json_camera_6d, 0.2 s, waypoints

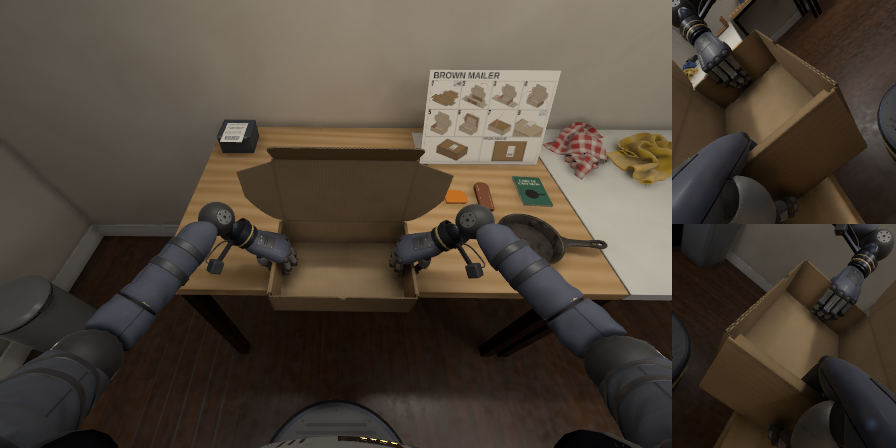R 176 125 734, -3 62 79, -100 -2 -2, 4, tips 16 34 122, 18 53 126, 5 53 125, -13 53 122, -27 53 110. L -147 123 752, 2 61 80, -100 -3 5, 3, tips 14 -39 123, 20 -57 125, 4 -57 124, -12 -57 121, -28 -56 109. Base. Head 0 52. Camera 1465, 0 -62 -79
{"right": {"position": [0.176, 0.125, 0.734], "rotation": [-0.007, 0.786, -0.619, -1.000, -0.023, -0.019], "gripper": 0.004, "thumb": [0.016, 0.034, 0.122], "index": [0.018, 0.053, 0.126], "middle": [0.005, 0.053, 0.125], "ring": [-0.013, 0.053, 0.122], "little": [-0.027, 0.053, 0.110]}, "left": {"position": [-0.147, 0.123, 0.752], "rotation": [-0.060, 0.795, -0.604, -0.998, -0.035, 0.053], "gripper": 0.003, "thumb": [0.014, -0.039, 0.123], "index": [0.020, -0.057, 0.125], "middle": [0.004, -0.057, 0.124], "ring": [-0.012, -0.057, 0.121], "little": [-0.028, -0.056, 0.109]}, "base": [0.000, 0.000, 0.000], "head": [0.001, 0.906]}

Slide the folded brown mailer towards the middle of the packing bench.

{"right": {"position": [0.180, 0.132, 0.746], "rotation": [-0.018, 0.786, -0.618, -1.000, -0.026, -0.004], "gripper": 0.000, "thumb": [0.016, 0.048, 0.118], "index": [0.020, 0.038, 0.120], "middle": [0.005, 0.047, 0.122], "ring": [-0.012, 0.048, 0.120], "little": [-0.027, 0.050, 0.109]}, "left": {"position": [-0.148, 0.126, 0.755], "rotation": [-0.055, 0.791, -0.609, -0.998, -0.028, 0.054], "gripper": 0.001, "thumb": [0.012, -0.067, 0.109], "index": [0.020, -0.038, 0.117], "middle": [0.005, -0.049, 0.119], "ring": [-0.012, -0.056, 0.120], "little": [-0.027, -0.055, 0.108]}, "base": [0.000, 0.000, 0.000], "head": [-0.015, 0.907]}
